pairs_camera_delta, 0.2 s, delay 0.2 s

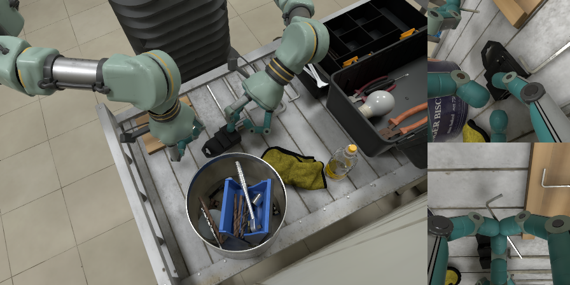R -69 2 665, 13 42 90, 10 -91 41, 0, tips 0 -7 132, 7 4 132, -7 4 132. L 43 -36 689, -58 68 44, -22 -65 73, 10, tips 0 0 146, 16 -10 109, -16 -9 108. Base. Camera 643, -12 -43 -90

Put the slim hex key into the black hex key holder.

R: position x=+3 y=+30 z=-1 rotation rx=+2.2 ry=+7.9 rz=+15.6 thumb thumb_x=+0 thumb_y=+3 thumb_z=-3 index index_x=-5 index_y=-3 index_z=-4 middle middle_x=+5 middle_y=-3 middle_z=-4 | L: position x=+1 y=+4 z=+12 rotation rx=+1.1 ry=+0.3 rz=-0.3 grip=+12 thumb thumb_x=+0 thumb_y=+20 thumb_z=+8 index index_x=+0 index_y=-1 index_z=+0 middle middle_x=+0 middle_y=+0 middle_z=+0 | base forward=+0 left=+0 turn_left=+0.0
